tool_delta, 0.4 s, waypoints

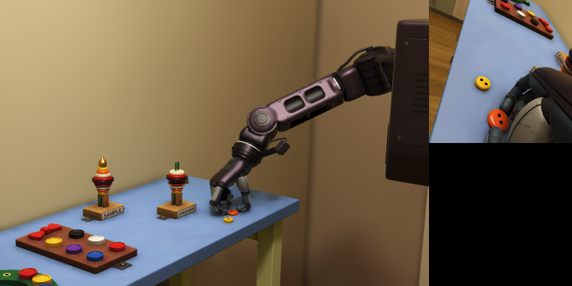R 42 428 1252, 9 98 -16, -87 0 -50, 12, tips 14 22 90, 15 55 91, 5 36 62, -8 34 55, -18 33 50. Camera 424, 0 22 98, 100 -2 0

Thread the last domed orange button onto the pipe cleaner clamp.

R502503481499500504488t500504500i500497499m500500495r500500496l501500497
